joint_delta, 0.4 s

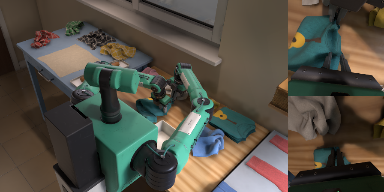R joints 87 -13 -91 43 -79 87 -125, 644 189 48, -18 14 -97, 0 -99 -14, 7. L joints 75 44 -80 120 67 -91 73, 531 167 41, 24 0 -97, 0 -100 0, 28. Torso joints 490. Base. Camera -392 -656 1114, 54 57 -62, 73 -69 0

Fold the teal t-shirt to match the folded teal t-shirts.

R500499500497500501498498 L478494487488471518498500 B500500500
